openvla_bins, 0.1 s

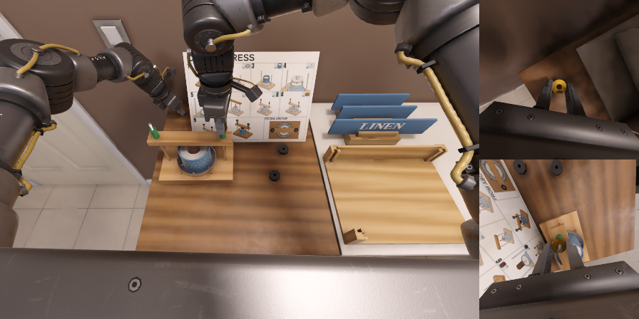R -48 -92 560, 1 52 85, -12 85 -52, 27. L -243 -199 840, 23 27 94, 75 56 -34, 25. Base. Camera 641, 0 -52 -85

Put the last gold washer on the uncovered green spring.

128 128 128 128 128 128 111 128 124 113 128 128 128 42 128 128 128
